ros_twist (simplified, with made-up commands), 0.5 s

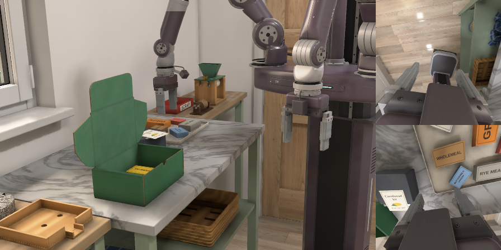R 260 -492 128, 1 3 -100, -96 -27 -1, 78. L 389 140 154, 0 0 -100, 0 -100 0, 94. Base. Camera 1401 679 503, -70 -66 -26, -68 73 -2

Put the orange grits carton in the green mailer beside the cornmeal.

right_twist: {linear: {x: -0.140, y: -0.225, z: -0.001}, angular: {x: -0.01, y: -0.01, z: -0.02}}
right_gripper: {position: 0.078}
left_twist: {linear: {x: 0.000, y: -0.001, z: 0.000}, angular: {x: 0.00, y: 0.00, z: 0.00}}
left_gripper: {position: 0.094}
cmd_vel: {linear: {x: 0.000, y: 0.000}, angular: {z: 0.000}}
